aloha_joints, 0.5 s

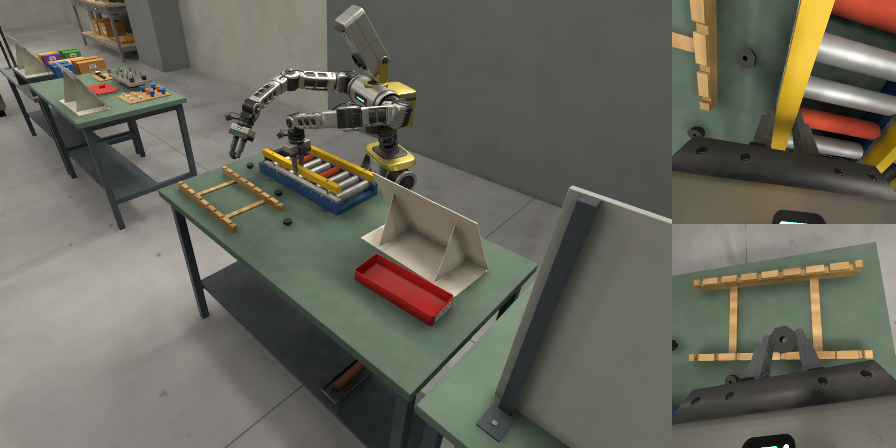R joints 98 17 -108 60 -85 46 17, 673 -65 170, 50 27 -82, 47 -88 0, 32. L joints 103 25 -111 98 -79 74 0, 438 79 121, -1 0 -100, -94 -35 0, 24. Torso joints 419. Base. Camera 926 1612 937, -33 -76 -57, -92 40 0
[1.804, 0.432, -1.943, 1.705, -1.386, 1.283, -0.008, 0.21, 1.707, 0.296, -1.890, 1.042, -1.480, 0.809, 0.296, 0.29, 0.419, 0.000, 0.000, 0.000]

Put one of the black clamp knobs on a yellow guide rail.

[1.795, 0.434, -1.948, 1.709, -1.396, 1.274, -0.003, 0.12, 1.708, 0.297, -1.890, 1.044, -1.481, 0.808, 0.297, 0.20, 0.419, 0.000, 0.000, 0.000]
